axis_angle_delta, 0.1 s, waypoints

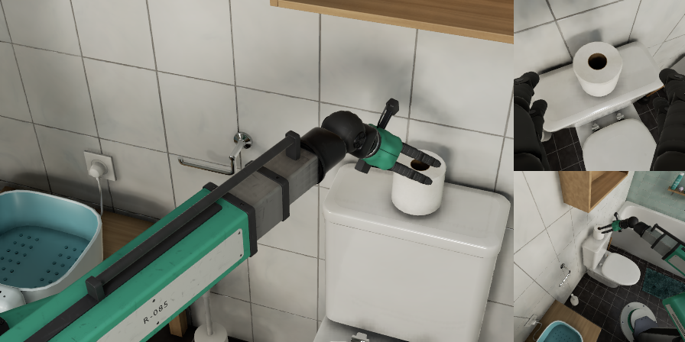R 771 319 986, 67 30 -68, 41 -91 0, 126, tips 18 -74 147, 18 74 147, -18 74 147, -18 -74 147. Camera 44 -753 2053, 28 70 -65, 91 -41 -4

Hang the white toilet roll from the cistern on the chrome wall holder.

position: 0.0 0.0 -4.4; rotation: 0.44 -0.90 0.02 1.1; index: 0.0 0.0 0.0
